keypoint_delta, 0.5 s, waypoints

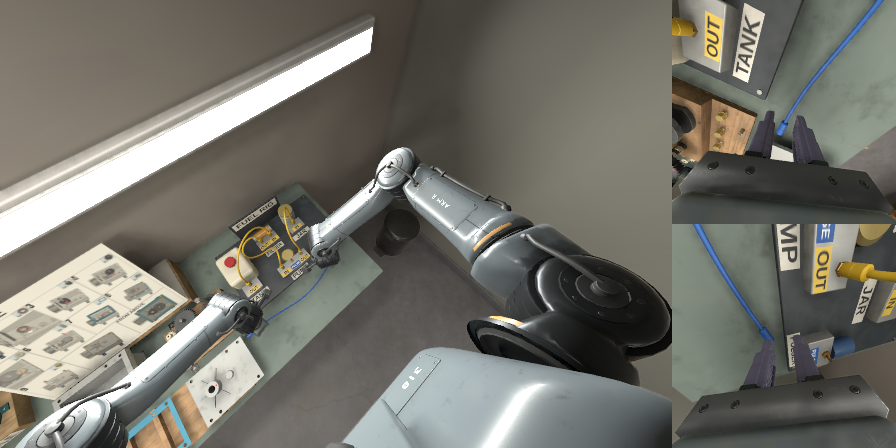R -33 875 265, -2 95 32, -71 -24 66, 28. L -285 874 9, -19 98 -5, 81 12 -58, 28. Base. Camera 921, 0 91 41, 100 0 0

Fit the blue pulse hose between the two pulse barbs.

R486516469566466550546489526 L498522501445462415457474429 B500500500
